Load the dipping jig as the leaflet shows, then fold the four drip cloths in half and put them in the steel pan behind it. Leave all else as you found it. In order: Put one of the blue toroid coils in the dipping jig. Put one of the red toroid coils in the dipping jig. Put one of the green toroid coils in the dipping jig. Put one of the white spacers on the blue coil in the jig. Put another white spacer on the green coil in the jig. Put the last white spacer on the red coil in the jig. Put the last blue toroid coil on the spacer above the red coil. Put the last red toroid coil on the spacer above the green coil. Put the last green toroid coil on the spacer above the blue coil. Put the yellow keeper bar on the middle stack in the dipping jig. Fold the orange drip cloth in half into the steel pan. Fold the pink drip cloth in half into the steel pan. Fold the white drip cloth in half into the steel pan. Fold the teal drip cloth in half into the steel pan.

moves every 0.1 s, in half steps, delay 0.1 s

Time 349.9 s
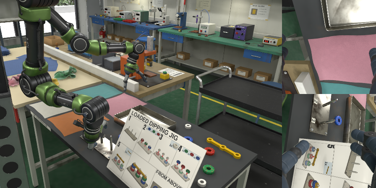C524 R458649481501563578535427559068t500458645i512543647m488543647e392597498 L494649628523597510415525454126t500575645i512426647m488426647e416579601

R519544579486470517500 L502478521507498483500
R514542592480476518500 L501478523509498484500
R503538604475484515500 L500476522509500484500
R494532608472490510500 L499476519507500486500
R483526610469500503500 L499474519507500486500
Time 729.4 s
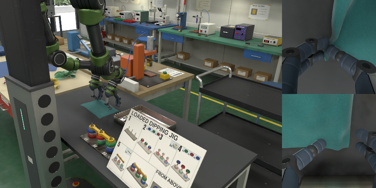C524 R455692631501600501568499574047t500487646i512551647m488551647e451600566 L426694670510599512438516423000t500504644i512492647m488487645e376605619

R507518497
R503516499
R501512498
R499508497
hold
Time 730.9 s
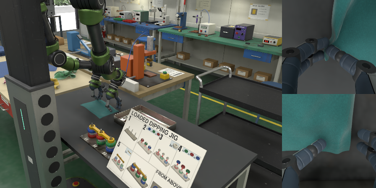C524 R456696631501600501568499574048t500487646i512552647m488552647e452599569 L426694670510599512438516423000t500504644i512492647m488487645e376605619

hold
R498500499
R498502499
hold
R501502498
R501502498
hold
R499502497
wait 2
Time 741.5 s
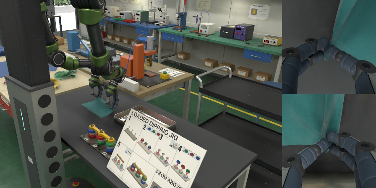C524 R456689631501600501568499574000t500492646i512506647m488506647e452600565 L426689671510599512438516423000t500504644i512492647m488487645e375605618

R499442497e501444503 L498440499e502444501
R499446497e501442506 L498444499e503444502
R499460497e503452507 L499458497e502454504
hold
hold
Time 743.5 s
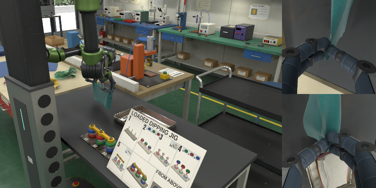C524 R454658626525594524568465564000t500492646i512506647m488506647e445594539 L421658665528592528435539435000t500504644i512492647m488487645e358594600

R516440480518502481500 L510440475513506485500
R519452479513502485500 L513452475511504488500
R520466478510500490500 L515466474
R524480475 L520480475
R527488472502500497500 L525488474501500498500
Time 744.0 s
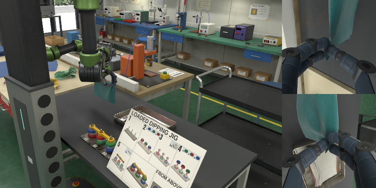C524 R458647623536587534564451559000t500492646i512505647m488506647e445595529 L424648660536587534436550441000t500504644i512492647m488487645e351593594

R532494468 L530492470
R534494465 L534494465
R537496460 L537494460
R541494458 L541494458
R545494456 L545494456
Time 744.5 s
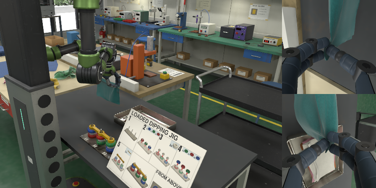C524 R465646616537587534564450559000t500492646i512505647m488506647e443594523 L431646654537587534437550441000t500504644i512492647m488487645e350593596

R547496453 L546496454
R549496451 L547496453
R549498451 L550496452
R549496451 L549496451
R549498451 L549498451
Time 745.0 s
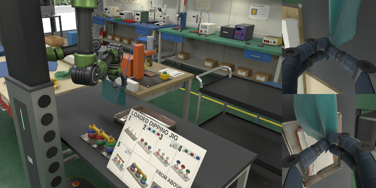C524 R476645607537587534564450559000t500492646i512505647m488506647e440593517 L441645644537587534437550441000t500504644i512492647m488487645e353594600

R549496451 L547498450
R546498451 L546498451
R543498452 L542498454
R540498452498502499500 L539498454
R537500453 L537500453
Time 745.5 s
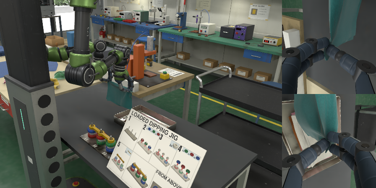C524 R485645597537587534564450559000t500492646i512505647m488506647e435592513 L451645634537587534437550441000t500504644i512492647m488487645e358594603

R536500452 L536498452
R534500451 L534500451499502502500
R532500449 L532500449
R532498449499500502500 L532500449
R531498448 L530500450499500502500
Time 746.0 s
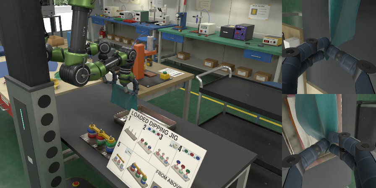C524 R493645587537587533564450558000t500492646i512505647m488506647e430591512 L459645624536587534436550441000t500504644i512492647m488487645e364595605

R531500448497500501500 L531498448
R529500447497500501500 L528500449497500501500
R529500447 L529500447497500501500
R528500446497500501500 L526500448
R528500446 L528500446499500502500
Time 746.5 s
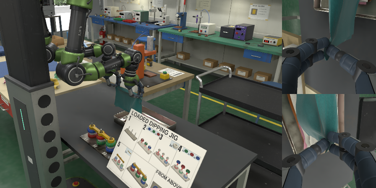C524 R500645577535588533565452559000t500492646i512505647m488506647e425591514 L465646614535588533436548441000t500504644i512492647m488487645e370594605

R528500446497502501500 L528500446499500502500
R528500446 L529500447
R528500446499500502500 L528500449497500501500
R526500448499500502500 L526500448
R525500447 L524500448
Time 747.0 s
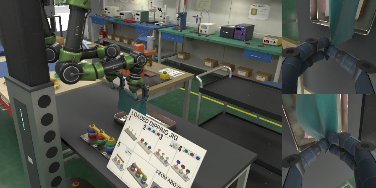C524 R506646565535588532565453560000t500492646i512505647m488506647e421591519 L472646603535588532435547440000t500504644i512492647m488487645e377593603

R521500452 L520500450
R518500456 L517498458
R513498467 L511498466499502502500
R507498476 L508498474
R503498485
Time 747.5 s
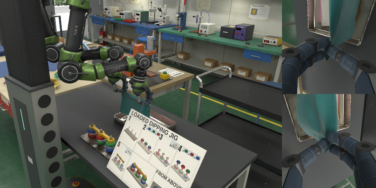C524 R510646557534588532565453560000t500492646i512505647m488506647e420591523 L476646594534588532435547440000t500504644i512492647m488487645e383592601

hold
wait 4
R497498501
L494498501
hold
hold
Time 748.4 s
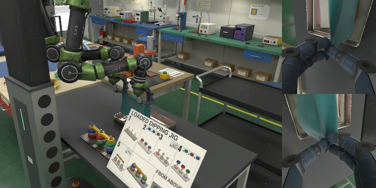C524 R511646555534589531565454560000t500492646i512505647m488506647e420591524 L477646593534589531435546440000t500504644i512492647m488487645e384592601

hold
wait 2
R497502501 L497502501
R497514501e502516501 L497516501e500516500
R497532501e502534501 L497534501e500534500
R497550501e502550501 L497550501e500550500
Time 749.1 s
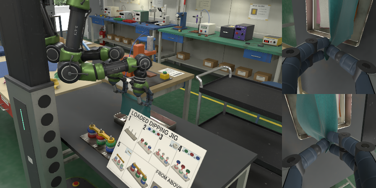C524 R511647556534589531565454560000t500492646i512505647m488506647e420591524 L476647593534589531435546440000t500504644i512492647m488487645e384592601

R498556499e502556501 L498556499e500556500
R498554499e502556501 L498552499e500556500
R498540499e502548501 L498540499e500546500
hold
hold
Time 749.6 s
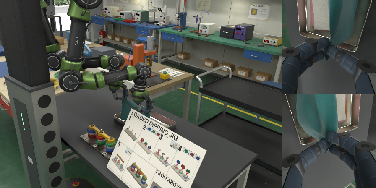C524 R511658556534589531566454560000t500492646i512505647m488506647e420602524 L476658593534589531434546440000t500504644i512492647m488487645e384603601

hold
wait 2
R497504501 L499500502
R499508502500498500500 L499500504501498498500
R502512504 L503500507
R504516505500500500500 L504502508501500498500
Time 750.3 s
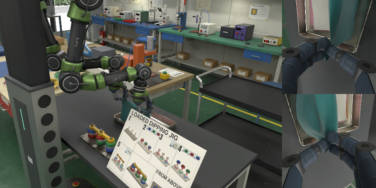C524 R511659556534589531565454560000t500492646i512505647m488506647e420604524 L477658593534589531435546440000t500504644i512492647m488487645e384604601

R506522509 L508504510
R508526510 L510504514
R509526511501502498500 L513508516500502500500
R509524511500504500500 L513512516500504500500
R511522512 L513516516
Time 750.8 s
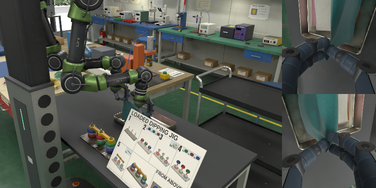C524 R512663557534589531566454560000t500492646i512505647m488506647e423604524 L479659595535588532435547440000t500504644i512492647m488487645e385604601

R511522512 L513518516
R513520514500502500500 L515522517500502500500
R513520514500504500500 L517522517
R514520515 L517524517500504500500
R514522515 L517524517
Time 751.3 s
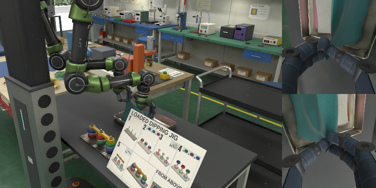C524 R515668560535589531567454558000t500492646i512505647m488506647e426605525 L482663599535588531433547442000t500504644i512492647m488487645e389603602

R514522515499502502500 L516526519497504501500
R514522515 L516524519
R514520515497504501500 L516524519
R514520515 L515524517499502502500
R513520514 L516524519
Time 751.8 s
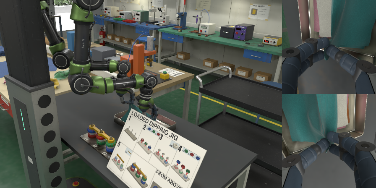C524 R519673563534589529569455557000t500492646i512505647m488506647e432606526 L486669602535589529432546443000t500504644i512492647m488487645e393602602

R513520514499502502500 L517524517499502502500
R514518515499502502500 L517524517499504502500
R514518515499502502500 L517524517
R514520515499502502500 L516524519499504502500
R514520515499502502500 L516524519
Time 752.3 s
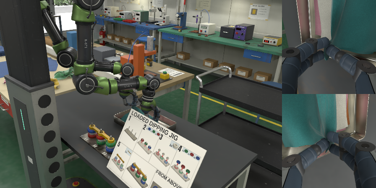C524 R522678566534590528570456556000t500492646i512505647m488506647e437607528 L491674606534590528430544444000t500504644i512492647m488487645e399600603

R514520515499502502500 L516524519499502502500
R514518515499504502500 L516524519499502502500
R514518515 L517522517
R514518515499502502500 L517524517499502502500
R514518515499502502500 L517524517499502502500
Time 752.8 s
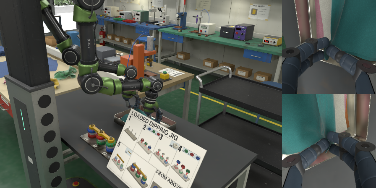C524 R526682570534591526572458555000t500492646i512505647m488506647e442607530 L495680610534590527429543444000t500504644i512492647m488487645e405596605

R514518515 L516524519
R514518515499502502500 L515524517497502501500
R513518516 L515522517
R513516514 L514520515
R511512512 L513516514499502502500
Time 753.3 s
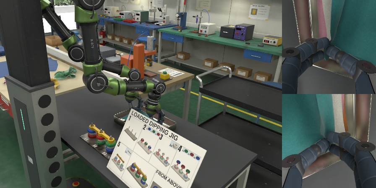C524 R529686573533591525573459555000t500492646i512505647m488506647e448607533 L499685613533591525428542445000t500504644i512492647m488487645e414592606

R509510508500502500500 L509512511
R505506506 L504508508
hold
R499500502 L499500502
hold
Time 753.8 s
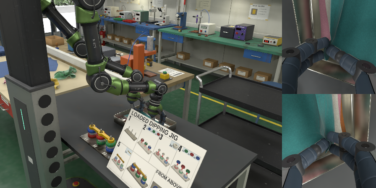C524 R531689575532591525573459554000t500492646i512505647m488506647e451607534 L501688616533591524427541445000t500504644i512492647m488487645e420587608

hold
hold
hold
R500500500498500499500 L499500502
R501500503 L499502502
R502502504 L501502503501500498500
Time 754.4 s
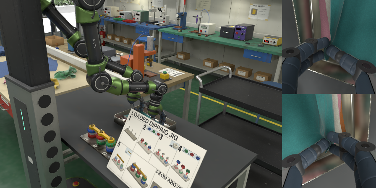C524 R531689575533591524573459554000t500492646i512505647m488506647e451607534 L501688616533591524427541445000t500504644i512492647m488487645e421586608

R502502504 L501502503
R504502505501498498500 L501502503
L501502503501498498500
R504500505 L501504503
R502502504 L501504503
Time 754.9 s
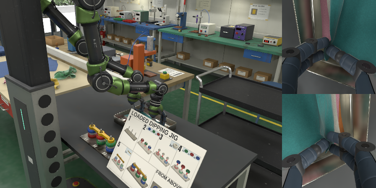C524 R532690576533591525573459555000t500492646i512505647m488506647e452607535 L502689616533591525427542445000t500504644i512492647m488487645e423585608

R502502504501498498500 L501502503
R502502504 L501500503501498498500
hold
L497500501
hold
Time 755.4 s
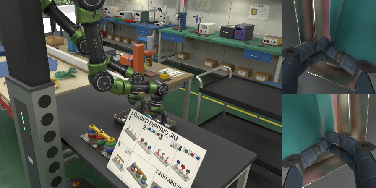C524 R533690577533591525572458555000t500492646i512505647m488506647e453606535 L503690617534591526428542445000t500504644i512492647m488487645e425582608

hold
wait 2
Rt500509495i500495497m500494497 Lt500497498i500506497m500501500
Rt500499498i500504499m500503499 Lt500506500i500498499m500496501
Rt500488499i500513500m500513500 Lt500516502i500489500m500492502
Rt500484500i500516500m500516500 Lt500519502i500485500m500491501
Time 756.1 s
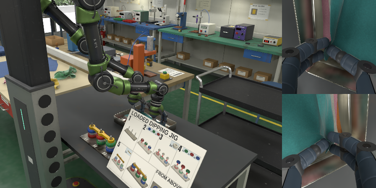C524 R533690577533591525572458555000t500491645i512507646m488508646e453606535 L503690617534591526428542445001t500506644i512492646m488485645e426582608

Ri500514500m500514500 Lm500494501
Ri500508500m500507500
hold
hold
hold
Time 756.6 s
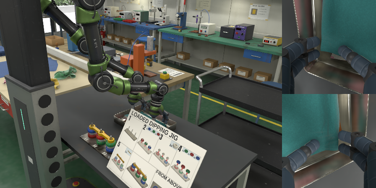C524 R533690577533591525572458555029t500476646i512523646m488522647e453606535 L503690617534591526428542445029t500523646i512477646m488478647e426582608

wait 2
L497496501
R498488499e503490502 L497486501e500490500
R498472499e503472502 L496470499e500472500
R498452499e503456502 L496452499e497458501
R497442501e502446501 L494442501e493452500
R496440499e502446501 L494440501e494450501
R496450499e503448502 L494448501e509440501
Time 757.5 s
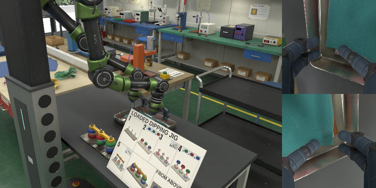C524 R533684577533591525572458555029t500476646i512523646m488522647e453601535 L503684617534591526428542445029t500523646i512477646m488478647e425577608

R497468501e505462503 L496466499e513452502
hold
hold
hold
hold
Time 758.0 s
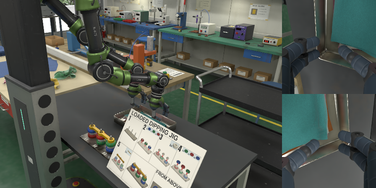C524 R533678577533591525572458555029t500476646i512523646m488522647e453594536 L502678617534591526428542445029t500523646i512477646m488478647e426570608

hold
R494486498t500498500i500502500m500503500 L493488500t500503500i500498500m500497500
R493476500t500489500i500511500m500511500 L490476500501500498500t500511500i500489500m500489500
R489460502501498498500t500481500i500519500m500519500 L483460503502500497500t500519500i500481500m500481500
R483448503502498497500t500476500i500525500m500525500 L478448504t500524500i500475500m500475500
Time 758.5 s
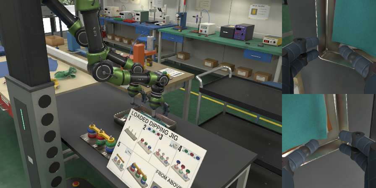C524 R533676577533591525572458555035t500473646i512525647m488525647e452594535 L502677617534591526428542445035t500527646i512474646m488475647e423572608

R478436507503498495500t500474500i500527500m500527500 L467438509503498495500t500527500i500473500m500472500
R472432510503498495500t500476500i500524500m500528500 L460432512503496495500t500524500i500476500m500472500
R465436512503496495500t500477500i500526500m500526500 L453436516503496495500t500525500i500474500m500474500
R458446515503496495500m500517499 L448444520503496495500m500483499
R452452520503496495500t500489499m500509499 L439452526t500510499
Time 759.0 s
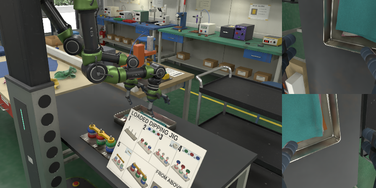C524 R529665578535589528570455556111t500436646i512563647m488565648e446594532 L496665619536589528431546444112t500565646i512436647m488435648e405584607

R445458523503498495500 L431458530505498496500
R439458528503498495500m500501500 L423460534505498496500
R432462531504498498500 L418462538505496496500m500499500
R428464533504496498500 L414464540
R425468535504496498500 L412468543502496497500
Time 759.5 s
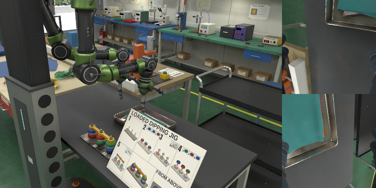C524 R518656583538588530567452556126t500425645i512574647m488574647e438594527 L483656625538587531433549445126t500575646i512426647m488426647e388591608

R423472537502496497500 L410472545
R421474538502496497500 L409474547502496497500
R422476539 L407478547
R422480536503498499500 L408480546
R423484537503498499500 L410484545503498499500
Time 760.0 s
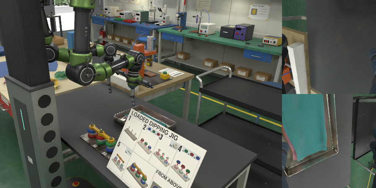C524 R502650591539586532565449557126t500425645i512574647m488574647e434593519 L464650635539586533435551443126t500575646i512426647m488426647e370594606

R425488535 L413488545
R427490535 L416490544
R427492535502498501500 L417492542502498501500
R427492535 L420492542
R426492537 L419494539
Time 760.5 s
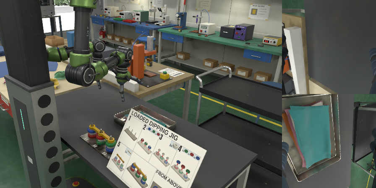C524 R487647599539586533564449557126t500425645i512574647m488574647e435592514 L447647644539586534436552443126t500575646i512426647m488426647e356594602

R426492537500498500500 L421494540
R425494538 L421494540500498500500
R425494538 L421494540
R424496540 L419494539
R424496540502498501500 L421494540
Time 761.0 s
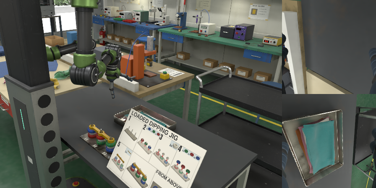C524 R472646607539586534563448557126t500425645i512574647m488574647e440593514 L430646653539586534436551443126t500575646i512426647m488426647e349593595

R423496541 L421496540502498501500
R423496541 L421496540
R424496540 L422498539
R429498536 L429496536
R440498531 L438498530
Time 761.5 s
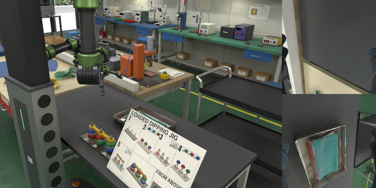C524 R456645615539585535563448558126t500425645i512574647m488574647e444594520 L414645662538586534436551442126t500575646i512426647m488426647e347592588

R451498525 L451498525
R464498517 L466498518
R479498510 L479500510
hold
hold
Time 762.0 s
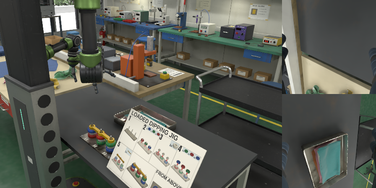C524 R446645621539586535563448558126t500425645i512574647m488574647e445594526 L404645667538586534436551442126t500575646i512426647m488426647e350591584

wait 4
R501500498 L501498498
R502500497 L502498497
hold
hold
R499500497
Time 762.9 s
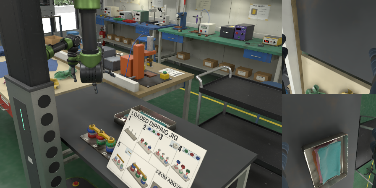C524 R446645621538586535563448558126t500425645i512574647m488574647e445594526 L404645667538586534436551442126t500575646i512426647m488426647e350591584

hold
hold
hold
hold
hold
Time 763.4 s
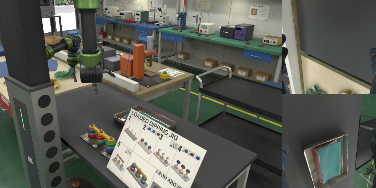C524 R446645621538586535563448558126t500425645i512574647m488574647e445594526 L404645667538586534436551442126t500575646i512426647m488426647e350591584

hold
hold
hold
hold
hold
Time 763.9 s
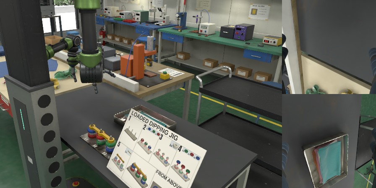C524 R446645621538586535563448558126t500425645i512574647m488574647e445594526 L404645667538586534436551442126t500575646i512426647m488426647e350591584

done
